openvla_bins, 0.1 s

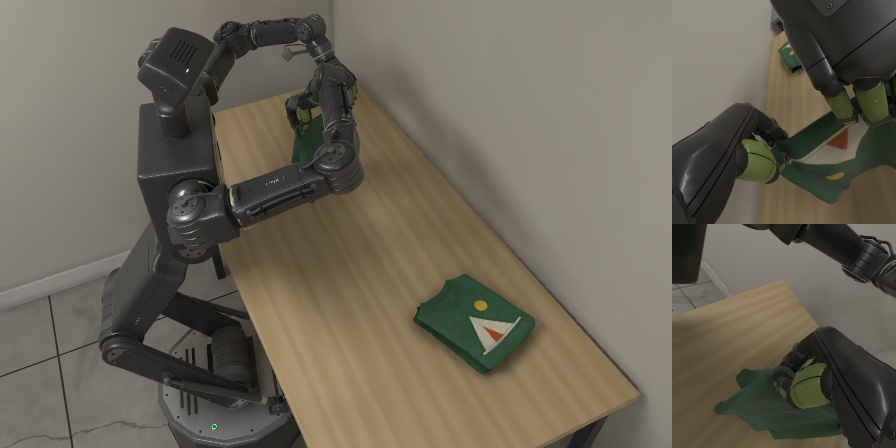R -93 -248 1628, 3 70 71, -70 -49 52, 2, tips 16 44 122, 17 62 125, 4 60 124, -13 56 122, -28 57 109. L 3 -319 1696, 4 71 70, -69 -49 53, 0, tips 11 -48 120, 20 -61 126, 3 -62 126, -13 -55 122, -28 -56 109. Base. Camera 1261, -3 -71 -71

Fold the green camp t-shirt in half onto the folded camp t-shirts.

128 128 128 128 128 128 0 128 128 128 128 128 128 128 128 128 128 128 128 128 128 128 128 128 128 128 128 128 0 128 128 128 128 128 128 128 128 128 128 128 128 128 128 128 128 128 128
